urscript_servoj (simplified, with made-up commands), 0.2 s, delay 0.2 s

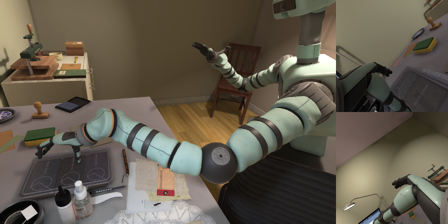R joints 45 43 -12 123 -85 24 -142, 490 -56 339, -21 97 14, 91 14 39, 81, tips 13 -10 103, 18 89 104, 3 90 105. L joints 52 62 -16 64 43 -58 59, 706 565 77, 29 18 -94, -79 -50 -34, 81, tips 13 11 103, 18 -87 105, 3 -89 105. Torso joints 128. Camera 277 802 480, 34 -80 -49, -90 -43 8
right: servoj([0.7857, 0.7536, -0.2093, 2.1490, -1.4912, 0.4102, -2.4698])
right: rq_move(0)
right: set_thumb([0.013, -0.010, 0.103])
right: set_index([0.018, 0.089, 0.104])
right: set_middle([0.003, 0.090, 0.105])
left: servoj([0.9130, 1.0784, -0.2866, 1.1195, 0.7484, -1.0196, 1.0249])
left: rq_move(0)
left: set_thumb([0.013, 0.011, 0.103])
left: set_index([0.018, -0.087, 0.105])
left: set_middle([0.003, -0.089, 0.105])
set_torso([0.128])

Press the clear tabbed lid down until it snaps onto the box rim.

right: servoj([0.7858, 0.7525, -0.2089, 2.1478, -1.4898, 0.4116, -2.4723])
left: servoj([0.9337, 1.0670, -0.2966, 1.0735, 0.7363, -0.9865, 0.9999])
left: set_thumb([0.013, 0.011, 0.104])
left: set_index([0.018, -0.088, 0.105])
left: set_middle([0.003, -0.090, 0.105])
